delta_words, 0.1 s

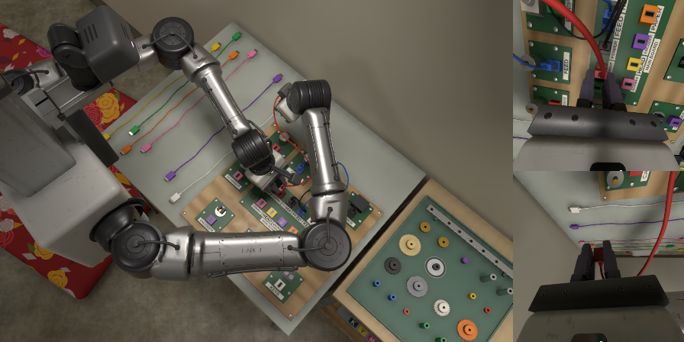R 91 1010 557, -22 90 38, -68 14 -72, 17. L 67 1110 374, 40 89 -20, -68 14 -72, 17. Base. Camera 1185, 1 94 35, 100 -1 0

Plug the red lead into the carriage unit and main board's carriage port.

R right 0 close 17 L right 0 close 17 B500500500
